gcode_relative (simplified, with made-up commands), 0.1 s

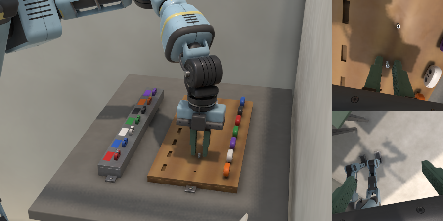R 331 -320 332, 0 0 -100, 0 -100 0, 110. L 546 423 38, 0 0 -100, 83 55 0, 18. Base. Camera 1327 -462 720, -64 63 -44, 70 72 1

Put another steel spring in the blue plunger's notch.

T2 G91 G1 X-0.1 Y0.1 Z-0.4 A0.0 B0.0 C0.0 S0.0
